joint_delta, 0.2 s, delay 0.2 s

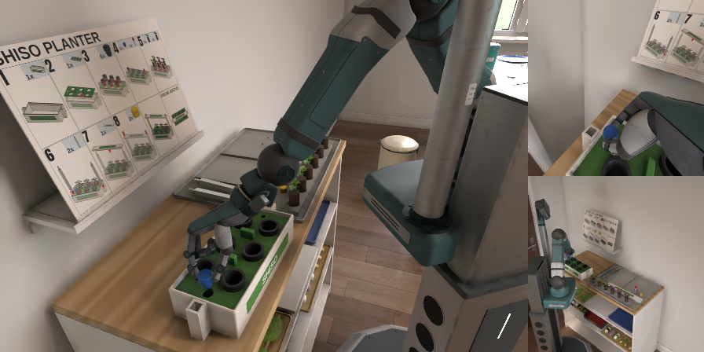R joints -95 29 114 -10 44, -25 592 971, -44 24 -87, 48 88 0, 12, tips 15 27 124, 15 64 125, 7 45 63. Torso joints 649. Base. Camera -497 587 1438, 84 -20 -51, -25 -97 -4

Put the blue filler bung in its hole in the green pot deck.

R497513496489501488t502520494i503481493m500500500 B500500500
